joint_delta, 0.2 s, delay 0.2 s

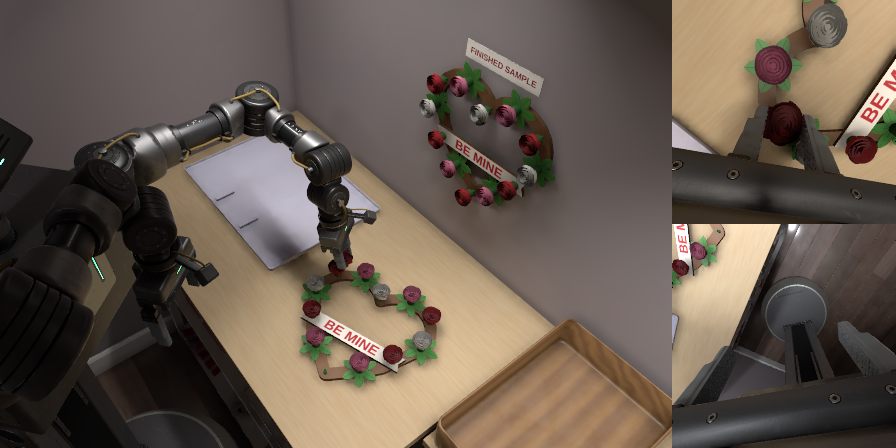R joints 135 0 -87 116 -69 41 -144, 316 22 419, 0 0 -100, 0 -100 0, 110. L joints 77 63 -86 102 -75 -13 121, 501 440 105, 17 -2 -99, -12 -99 0, 35. Torso joints 775. Base. Camera 700 -454 1190, -16 67 -72, 98 22 -2

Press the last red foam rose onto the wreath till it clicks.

R498500500502501497502500 L574371390532525494612498 T502 B500500500
